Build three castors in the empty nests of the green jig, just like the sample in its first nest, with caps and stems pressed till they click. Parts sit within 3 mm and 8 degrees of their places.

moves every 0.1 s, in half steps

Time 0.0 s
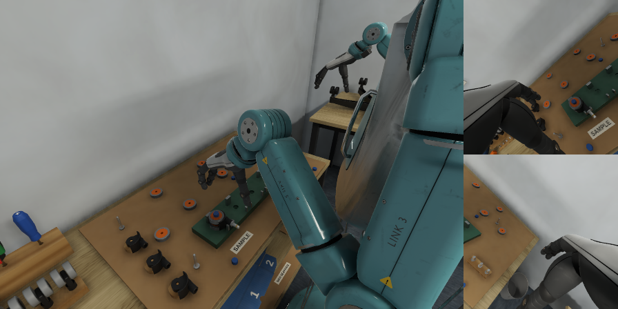C532 R598570486500600500419500558096t515488623i521606624m504606625e664561435 L495590355500600500581500442096t515512623i521394624m504394625e543578285

Lm500501500
R483500497500496500500t500506501i500494501m500494500 L491494505500506500500t500494501i500506501m500506500
R455500490500488500500t500511501i500489501m500488500 L477484513500514500500t500489501i500511501m500512500
R424498483500480500500t500511501i500488501m500488500 L458474522500522500500t500488501i500512501m500512500
R400498478500472500500t500512500i500488500m500488500 L442466529500530500500t500487500i500512500m500512500
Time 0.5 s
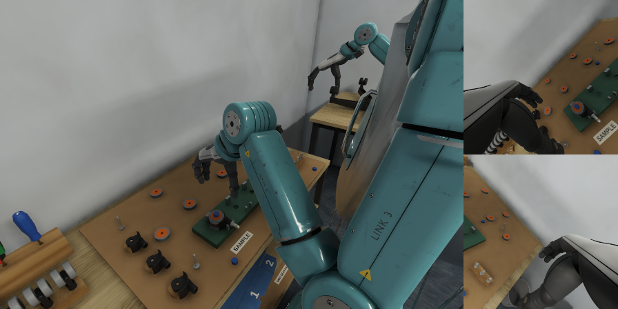C532 R586570483500600500413500549080t515499624i521593626m504594625e661560439 L489587359500600500574500433079t515500624i521407626m504406625e536577287

R389498474500470500500t500512500i500489500m500488500 L435460533500534500500t500488500i500511500m500512500
R386498474500470500500t500512500i500489500m500488500 L436458534500536500500t500488500i500511500m500512500
R386496474499468501500t500506500i500497500m500498500e419494551 L436458534500536500500t500493500i500503500m500502500
R386496474500468503500t501524497i500486499m500493499e409500540 L436458534500536500500t501476497i500514499m500507499
R388496473500468503500t500503500i500497500m500496500e405500530 L438460533501536499500t500498500i500503500m500504500
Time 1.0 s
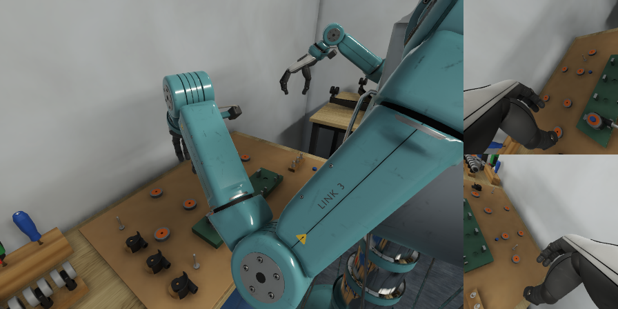C532 R557570476501600500403501523044t516521624i521577625m504582625e642557454 L472576368500600499548499412042t516478624i521423625m504419625e514569296

R392498475499470501500t501511499i500491499m500493499e403498522 L441462530503534500500t501487498i500510499m500508499
R406498478499474501500t499492501i500504500m500499500 L449466525501528501500t499509501i500497500m500501500
R429498482500480503500i500503500 L462476521501520501500i500497500m500499500
R457498488501488501500 L477486513500512500500
R482498495t500497500 L491494505
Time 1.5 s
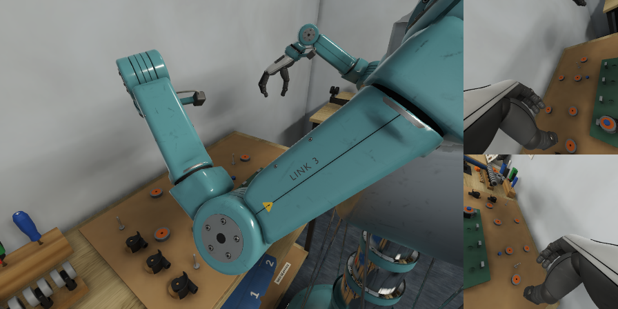C532 R538569472501600500400501505049t515515625i521579625m504579625e622556458 L461569373500600500529500404049t515485624i521421625m504421625e502560303

hold
L501500499
hold
L500500500
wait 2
Re497506503 Le497508503
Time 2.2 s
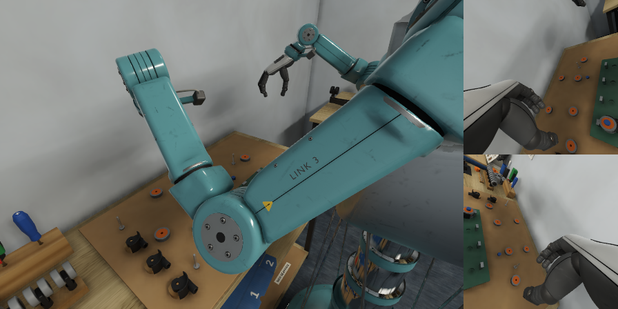C532 R538569472500600500400500505050t515514624i521579625m504579625e622556458 L461569373500600500530500404049t515486625i521421625m504421625e502560303

hold
Re494510505 Le494510505
Re495510507 L500496500e491510505
R500498500e494514508 Le491514505
Re493512507 Le490512504
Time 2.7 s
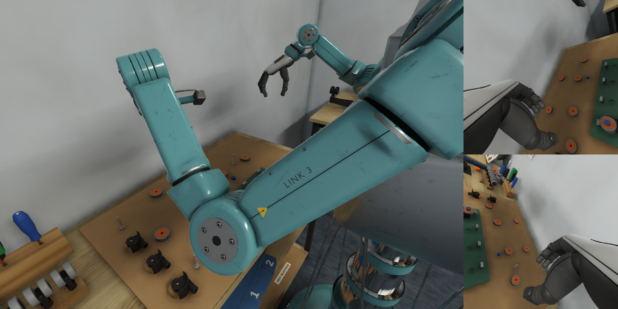C532 R538569472500600501400500505050t515514624i521579625m504579625e621559459 L461569373500600500530500404049t515486625i521421625m504421625e500563304

Re491514508 Le488514505
Re493516510 Le487516507
Re491518511 Le487518509
Re488518511 Le487518509
Re487520512 Le484518509
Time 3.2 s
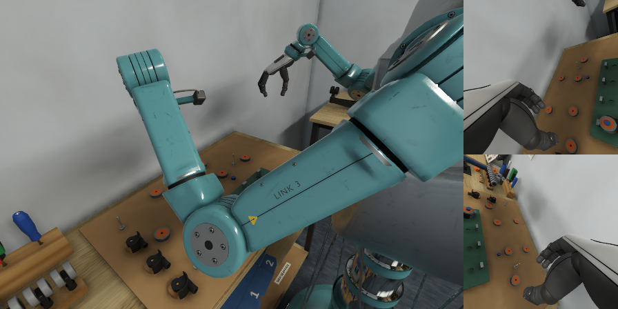C532 R538569472500600500400500505050t515514624i521579625m504579625e618563462 L461569373500600500530500404049t515486625i521421625m504421625e497567306

Re487520512 Le483520511
Re485522514 L500498500e481520512
Re484522515 Le480522513
R500498500e482522516 Le478522515
Re481522518 Le478522515
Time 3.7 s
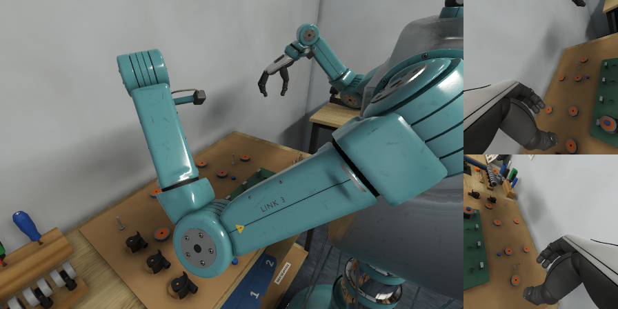C532 R538569472500600500400500505050t515514624i521579625m504579625e614569465 L461569373500600500530500405049t515486625i521421625m504421625e492572309

Re480522516 Le478522518
Re480522516 Le478522518
R500500500499500501500e480522516 Le478520518
Re478520518 Le475518515
Re475520517 Le473514509
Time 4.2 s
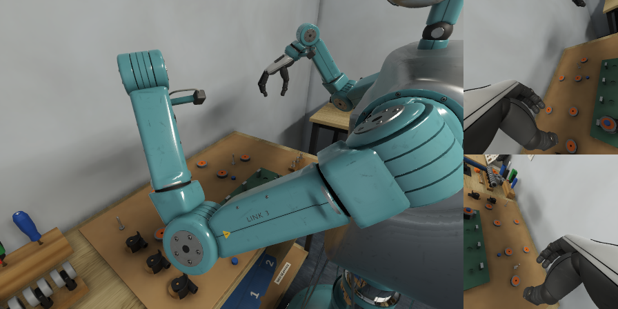C532 R538569472500600500400500505050t515514624i521579625m504579625e608574470 L461569373500600500530500405049t515486625i521421625m504421625e486578314

R500498500e475518517 Le469510499
Re475518517 Le468504492
Re475516517 Le469504490
Re475514517 Le471504492
Re479512519 Le472504493
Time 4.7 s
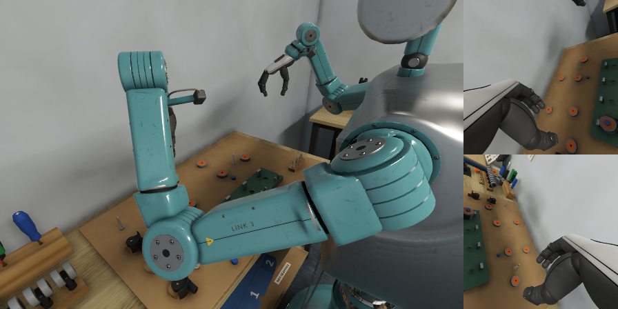C532 R538568472500600500400500505050t515514624i521579625m504579625e602579474 L461569373500600500530500405049t515486625i521421625m504421625e478579313

Re488506522 Le473502495
Re493502525 Le475502496
Re495500524 Le475502496
Re495500524 Le475502496
Re496500522 Le476502498
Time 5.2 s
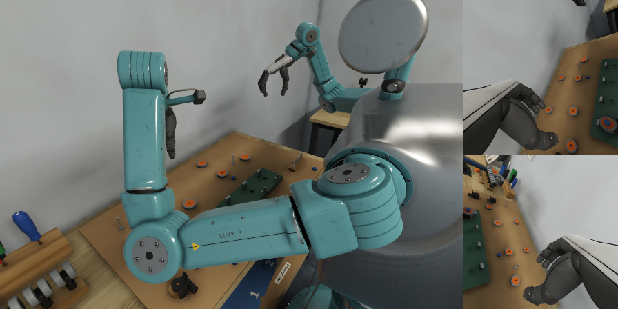C532 R538568472500600500400500505050t515514624i521579625m504579625e600580480 L461569373500600500530500405049t515486625i521421625m504421625e471580311

Re495500521 Le477502499
Re496500520 Le479502498
Re495500518 Le480502499
Re495500518 Le482502498
Re494500517 Le482502501
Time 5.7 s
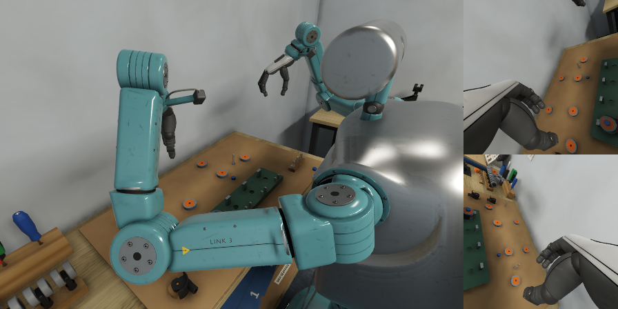C532 R538568472500600500400500505050t515514624i521579625m504579625e599580486 L461569373500600500530500405049t515486625i521421625m504421625e465580311

Re492502515 Le482502501
Re494502514 Le483502502
R500502500e495502513 L500500500e484502501
Re494502511 Le486504502
Re493502510 Le487504504
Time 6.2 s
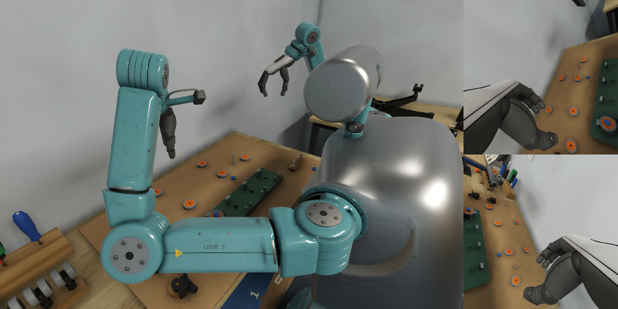C532 R538569472500600500400500505050t515514624i521579625m504579625e597580489 L461569373500600500530500405049t515486625i521421625m504421625e461580312

Re491502508 Le487504504
Re493502507 Le490504504
Re494500505 L500502500e491504502
R500500500e498500504 Le494502500
Re498502504 Le494502500
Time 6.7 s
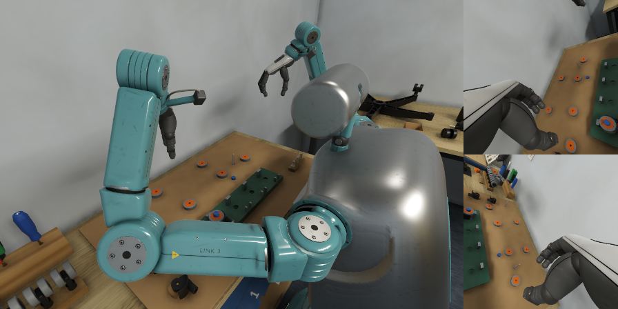C532 R538569472500600500400500505050t515514624i521579625m504579625e595581491 L461569373500600500530500405049t515486625i521421625m504421625e458581313

Re497500503 Le494502500
hold
Re499500501 Le497502500
hold
R499504501e499502501 L499504501e497504500
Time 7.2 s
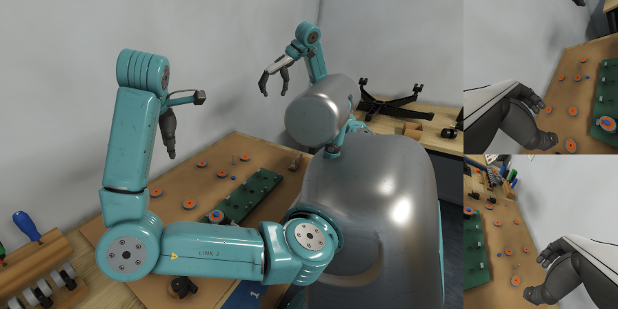C532 R538569472500600500400500505050t515514624i521579625m504579625e595581492 L461569373500600500530500405049t515486625i521421625m504421625e458581313

hold
hold
R500502500e500500500 L500500500e499504499
hold
R499502501
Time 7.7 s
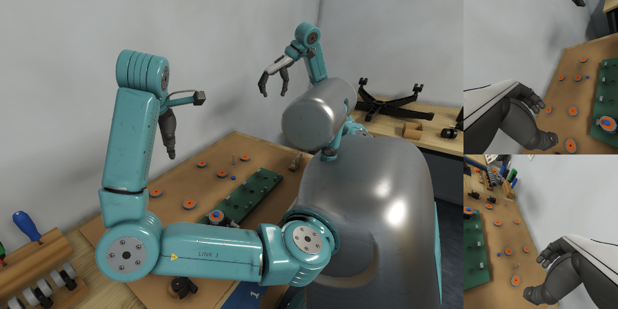C532 R538569472500600500400500505050t515514624i521579625m504579625e595581492 L461569373500600500530500405049t515486625i521421625m504421625e457581313

hold
hold
hold
R484524504500496500500t500502500i500499500e514508503 L502528490500506500500t500498500i500501500e500516470
R470548506500492500500t500507500i500493500m500494500e527516505 L506556480500510500500t500492500i500507500m500506500e504526434
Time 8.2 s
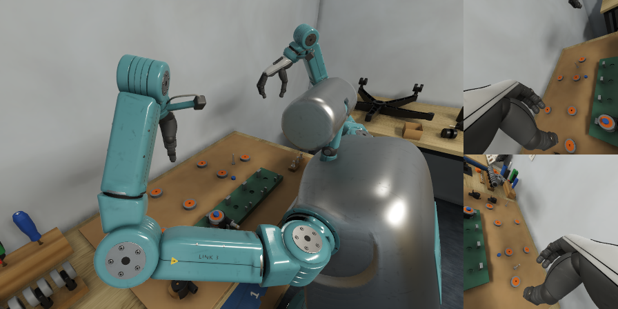C532 R536572472500600500400500503049t515515624i521578625m504579625e596582492 L462573372500600500527500404048t515485625i521422625m504421625e457582311

R456570508500488500500t500512500i500488500m500489500e525526507 L508582471500514500500t500487500i500512500m500511500e512538401
R446584509500484500500t500511500i500489500m500489500e511538509 L511596465501518499500m500511500e521548396
R442590510500482500500t501512497i500493498m500497499 L511604462501520499500t501488497i500508498m500503499e527558402
R442592510500482500500t500500499i500498500m500499500 L511606462501520499500t501500500i500502500m500501500
R442592510500484500500t500503499i500497500m500499500 L513606461500520500500t501495499i500504500m500502500
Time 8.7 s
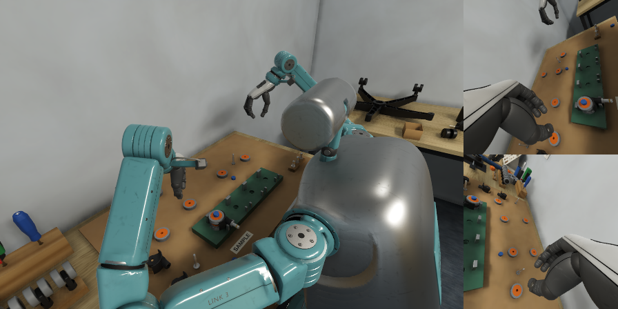C532 R522594475500600500401500488025t515528623i521566625m504569625e598591494 L465599363500600501511501401024t515471624i521434625m504431625e463595286

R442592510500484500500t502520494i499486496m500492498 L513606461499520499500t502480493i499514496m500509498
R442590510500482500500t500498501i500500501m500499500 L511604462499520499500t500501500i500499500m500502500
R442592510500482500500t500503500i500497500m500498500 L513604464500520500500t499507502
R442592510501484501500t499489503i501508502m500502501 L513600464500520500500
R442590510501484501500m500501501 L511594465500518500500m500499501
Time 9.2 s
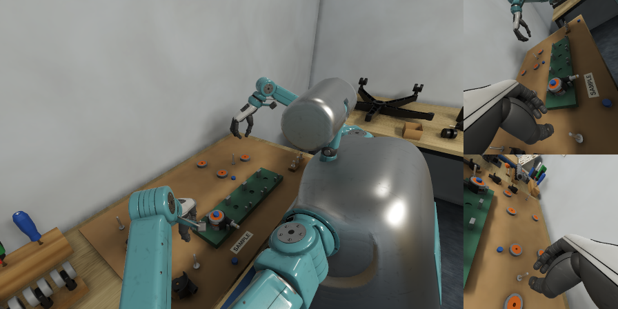C532 R506618477501600500404501473018t515531623i521563625m504566624e591603494 L468626353500600500493500400022t515471624i521434625m504434625e480598264

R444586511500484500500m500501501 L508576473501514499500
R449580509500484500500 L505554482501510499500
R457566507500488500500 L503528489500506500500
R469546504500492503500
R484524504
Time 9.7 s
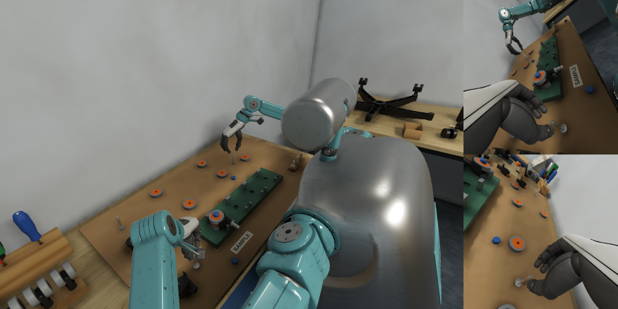C532 R495635479500600500407500462024t515528624i521566625m504567625e583612492 L470636349500600500486500401024t515472624i521434625m504434625e487595259

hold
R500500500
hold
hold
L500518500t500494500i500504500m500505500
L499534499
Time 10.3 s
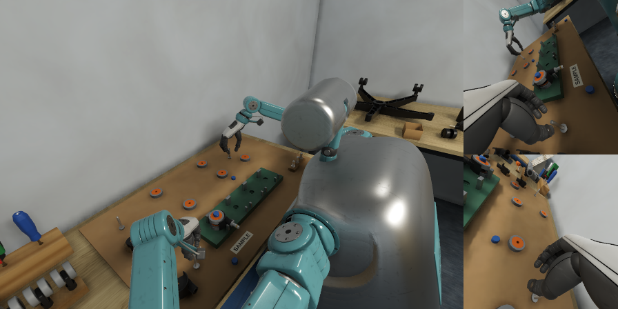C532 R495636479500600500407500462024t515528624i521566625m504567625e583612492 L469637349500600500486501401022t515471624i521434625m504435625e487595259

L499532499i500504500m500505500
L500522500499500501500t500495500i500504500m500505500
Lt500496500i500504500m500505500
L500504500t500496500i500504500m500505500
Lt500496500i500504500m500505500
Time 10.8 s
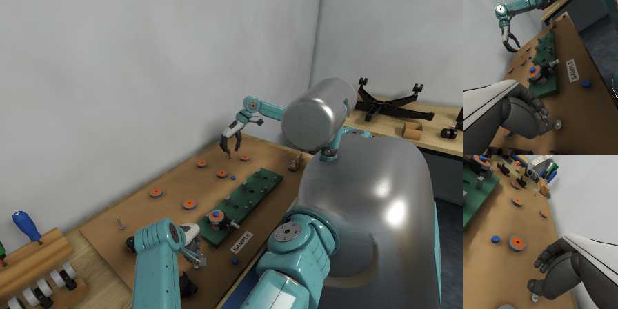C532 R495636479500600500407500462024t515528624i521566625m504567625e583612492 L469642349500600500486500401006t515464624i521441625m504443626e487595258

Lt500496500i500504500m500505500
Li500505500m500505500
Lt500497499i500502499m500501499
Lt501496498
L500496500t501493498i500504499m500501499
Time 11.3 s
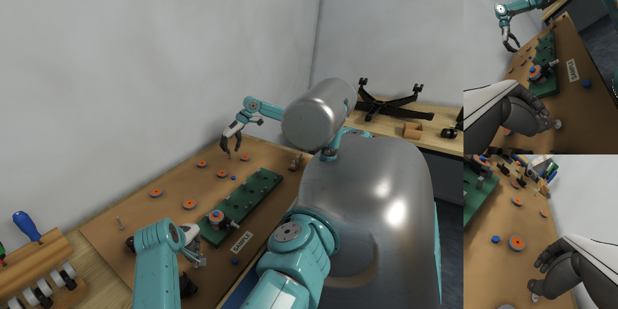C532 R495636479500600500407500462024t515528624i521566625m504567625e583612492 L469642349500600500486500401001t515462624i521443625m504448625e487595258

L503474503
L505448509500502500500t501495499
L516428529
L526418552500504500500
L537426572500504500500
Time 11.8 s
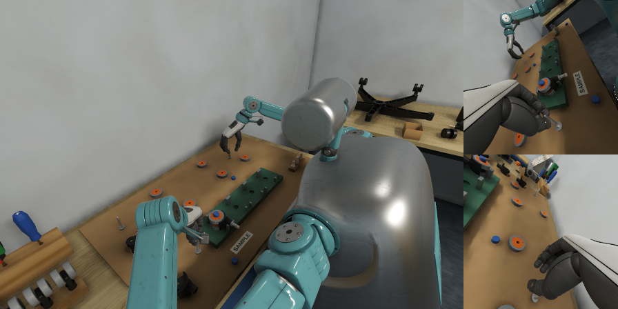C532 R495636479500600500407500462024t515528624i521566625m504567625e583612492 L473628355500600500484500401000t515460624i522443626m504449624e480599264

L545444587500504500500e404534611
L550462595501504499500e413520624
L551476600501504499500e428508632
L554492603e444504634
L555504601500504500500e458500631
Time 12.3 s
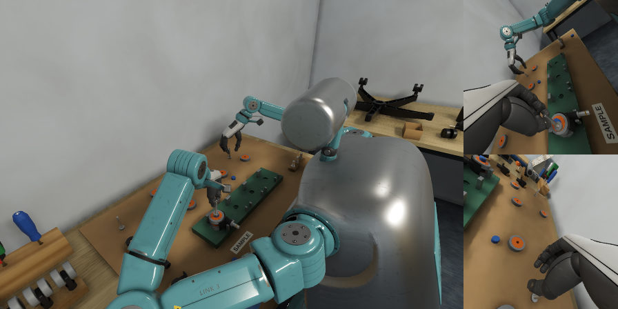C532 R495636479500600500407500462024t515528624i521566625m504567625e583612492 L485618380500600500481500402000t515460624i522443626m504449624e458604297

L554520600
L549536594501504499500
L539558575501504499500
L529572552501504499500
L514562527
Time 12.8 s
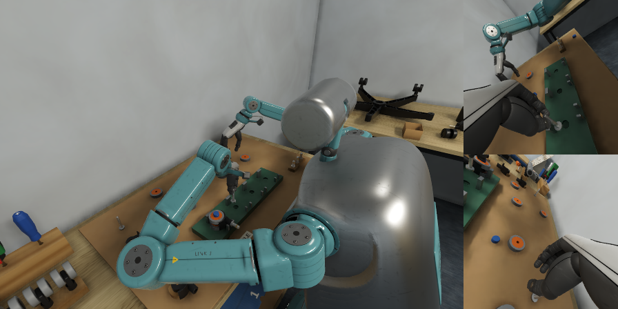C532 R495636479500600500407500462024t515528624i521566625m504567625e583612492 L497630401500600499478499402000t515460624i522443626m504449624e455609322

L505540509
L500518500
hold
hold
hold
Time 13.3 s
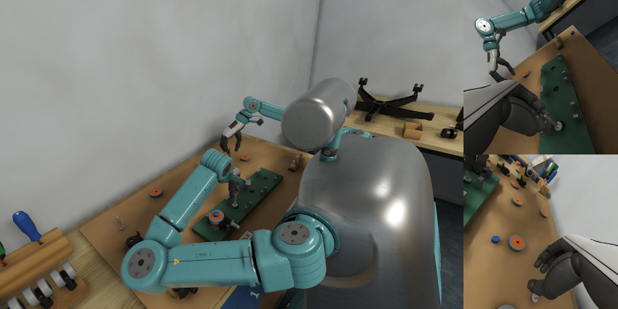C532 R495636479500600500407500462024t515528624i521566625m504567625e583612492 L497635402500600500478500403000t515460624i522443626m504449624e455613322

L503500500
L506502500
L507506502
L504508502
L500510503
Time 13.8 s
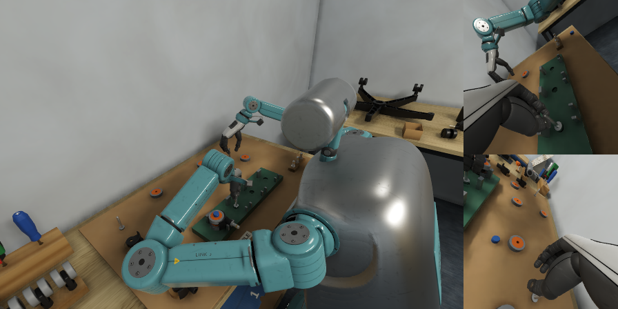C532 R495636479500600500407500462024t515528624i521566625m504567625e583612492 L498636403500600500478500403000t515460624i522443626m504449624e455613322

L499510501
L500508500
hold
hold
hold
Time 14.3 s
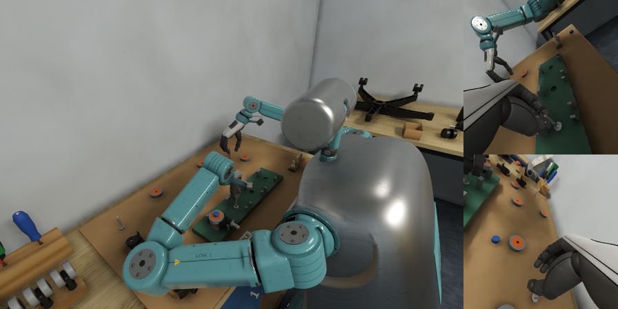C532 R495636479500600500407500462024t515528624i521566625m504567625e583612492 L498638403500600500478500403000t515460624i522443626m504449624e455614322

R495492515
R489486532
R481488547
R479498554
R484508547500500497500
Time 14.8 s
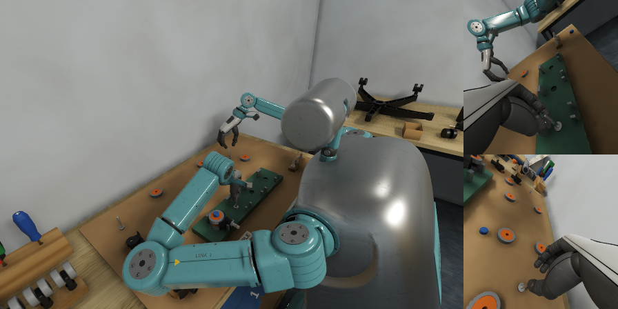C532 R491634490500600500407500462024t515528624i521566625m504567625e579611491 L498638403500600500478500403000t515460624i522443626m504449624e455614322

R489512532
R494510517
R497504506501500501500
hold
hold
hold
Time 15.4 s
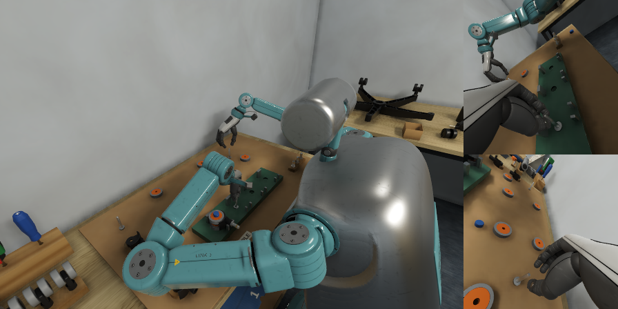C532 R490636493501600500407501462024t515528624i521566625m504567625e576611490 L498637403500600500478500403000t515460624i522443626m504449624e455614322

R501518499t500504500i500496500m500495500 L500502500t501498499i499503499
R503532497499502501500 Lt500501500i500501500
R501532499i500496500m500495500 Li500499500m500499500
R500520500t500503500i500495500m500495500 Lt500501500i500498500m500498500
R500510500m500495500 Lt500502500i500497500m500497500
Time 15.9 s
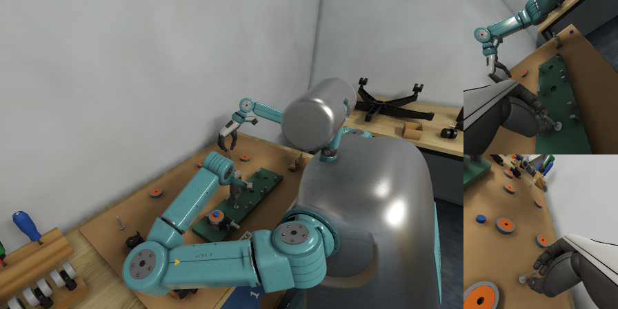C532 R490641492500600500407500463014t515532624i521561625m504561625e578614490 L498638403500600500478500403002t514462624i522442626m504448624e455614322

Rt500503501i500495500m500495500 Lt500503500i500497500m500496500
Rt500503501i500495500m500495500 Lt500508500i500493500m500490501
Rt500504500i500495500m500495500 Lt501509500i500493499m500488501
Rt500506500i500495500m500495500
Rt500506500 L500496500i500498499m500495500
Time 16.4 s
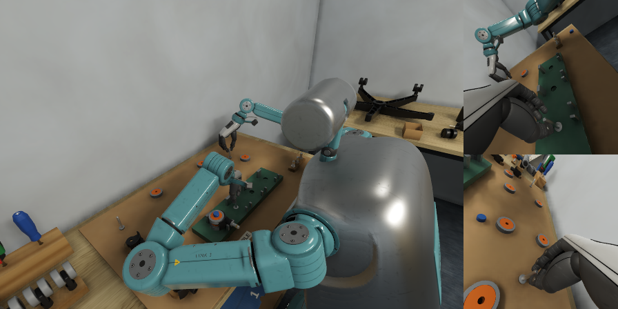C532 R490642492500600500407500463003t515536625i522555626m504553626e578614490 L498638403500600500478500403021t515471624i522434625m504436625e455614322

Rt500504499i499497499m500499499 L500476500t500502500
R500498500i499497498 L493456498
R501478499500498500500t501503498 L461456493
R505452493 L424466486500498500500
R514428479500498500500 L397480480
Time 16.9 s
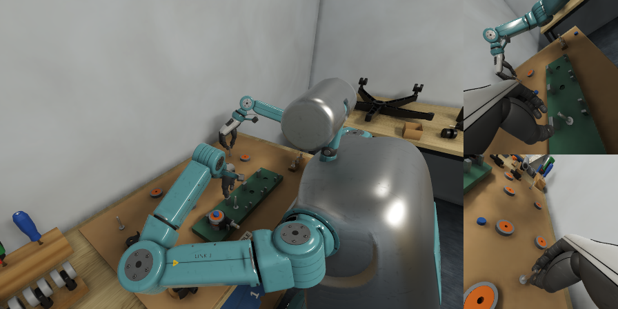C532 R491637492500600500407500462001t515537624i521555625m504552625e578612490 L490629401500600500478500402024t515473624i522433625m504434625e455610319

R527416464500498500500e515462508 L389488480500498500500
R540422446500496500500e529466511 L386494480499496501500
R552436433 L386496480
R558454424499496499500 L385498481501498501500
R561466419 L385498481501496501500
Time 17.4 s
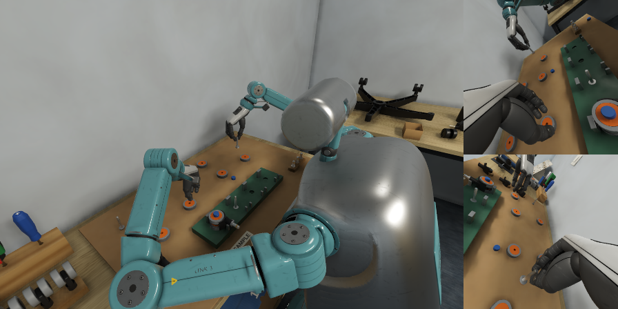C532 R502619477500600500408500460001t515537624i521555625m504552625e585605493 L460627396501600500480500402024t515473624i522433625m504434625e456610309

R566480415499496499500 L386502480e500490494
R566492415 L386504480
R566504415499496499500 L385504478500496503500
R566516415 L386508480
R563532418497496500500 L386510483
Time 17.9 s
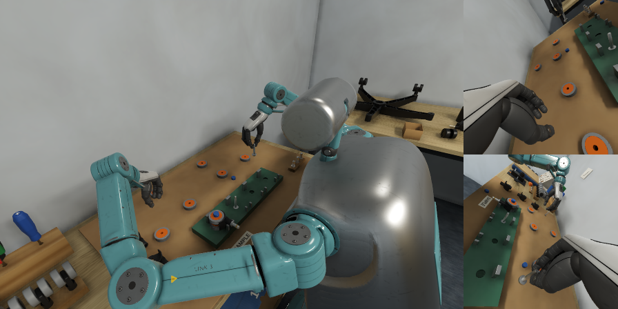C532 R519618455500600501410500457001t515537624i521555625m504552625e595605494 L430628390500600500483500401024t515473624i522433625m504434625e455608311

R557548426497496500500e541510500 L388512481499496501500
R542562445 L395516483
R527570464499498499500 L403520486
R513558482 L424524489500498503500
R505538493 L447528492
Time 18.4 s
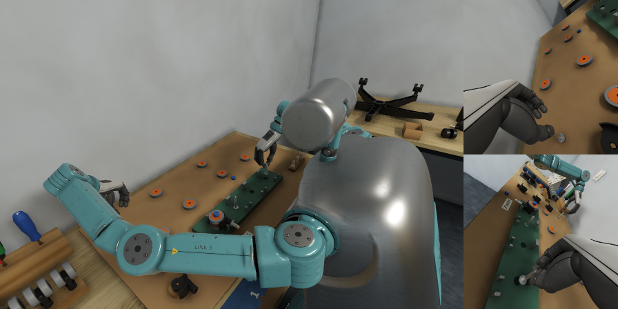C532 R529633442500600500411500455001t515537624i521555625m504552625e604610494 L404633386501600501485501401024t515473624i522433625m504434625e454602326

R501518499500498500500 L470520495
L490508501
hold
hold
hold
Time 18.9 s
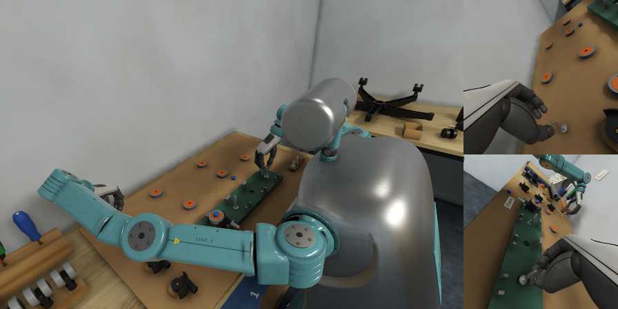C532 R529635442500600500411500455001t515537624i521555625m504552625e605611494 L400636385500600500486500401024t515473624i522433625m504434625e455600331

R499502499
R497504497
R496506496
R496508498
R497510500
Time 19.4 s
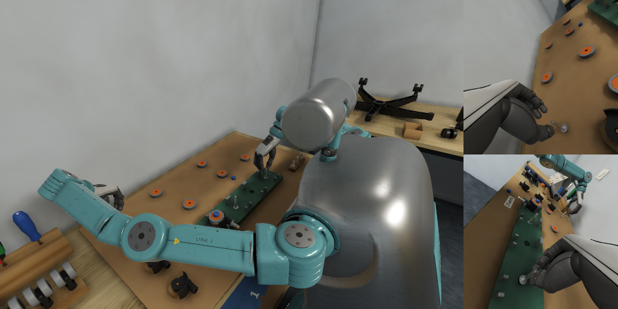C532 R528636442500600500411500455001t515537624i521555625m504552625e604611494 L400636385500600500486500401024t515473624i522433625m504434625e455600331

R499510501
R500508500
hold
hold
R500500500 L499518499t500498500m500501500
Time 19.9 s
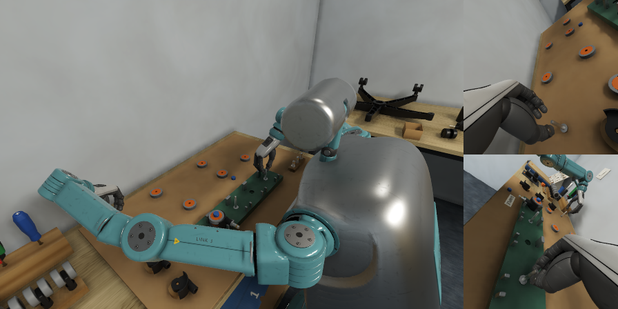C532 R528638442500600500411500454001t515537624i521555625m504552625e605612493 L400636385500600500486500401024t515473624i522433625m504434625e455600331

R500502500t501501500i500499500 L499532499499498499500t500494500i499504500m500505500
Rt500499500i500501500 L499534499
Ri500501500m500501500 L500522500t500495500i500504500m500505500
Rt500498500i500502500m500502500 Lt500495500i500504500m500505500
Rt500498500i500502500m500503500 L500504500t500496500i500504500m500505500
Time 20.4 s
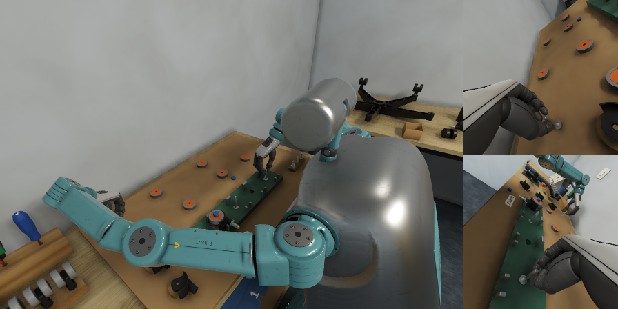C532 R528638442500600500411500455005t515535624i521557626m504553625e605612493 L400642385500600500487500401010t515465625i521439625m504441625e455604330

Rt500496500i500504500m500505500 Lt500495500i500504500m500505500
Rt500491500i500509500m500512501 Lt500495500i500504500m500505500
Rt500486500i500514500m500517501 Lt500495500i500504500m500505500
R500496500t500483500i500517500m500519500 Lt500499500i500501500m500502500
R499476501t501482500i500518500m500524500 L500500500t500496498i500502499m500500499
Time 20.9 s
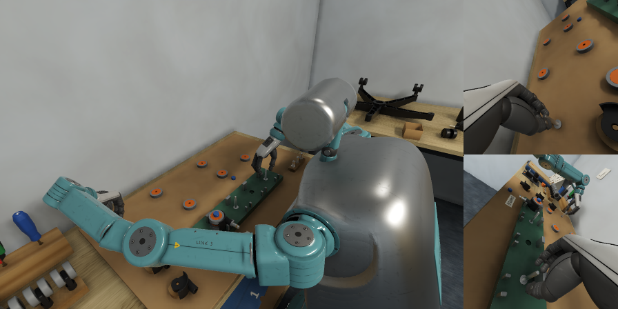C532 R528637442500600500411500454038t515519625i521574626m504570624e605612493 L400642385500600500487500401002t515461625i521442626m504447625e455604330

R495458507t501482500i500517500m500530500 L500496500
R486466532500502500500t500489500m500518500 L504474502t501494499i500504499m500501500
R475486558500504500500m500505501 L513448505i500505499
R469506578500504500500m500497501 L535430511500502500500t501496499
R466520584500504500500i500501500 L557422518e497488459
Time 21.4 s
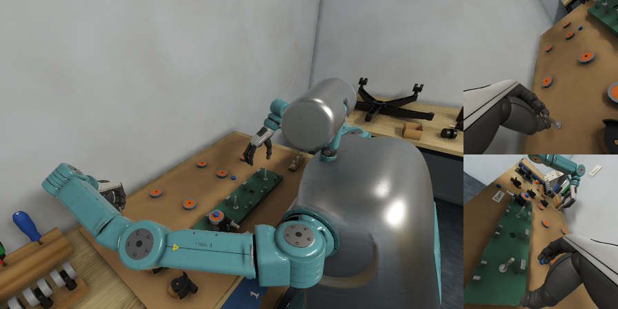C532 R523633454500600500410500457069t515505625i521588626m504590626e604611494 L405631387500600500486500401000t515460625i522442626m504448625e454602328

R465528586500506500500m500498500 L577430524500502500500e498494453
R465530586 L592442529e499500457
R464532585501504501500 L601458532500504497500
R464532582501506501500 L603464532
R469532578 L605472534
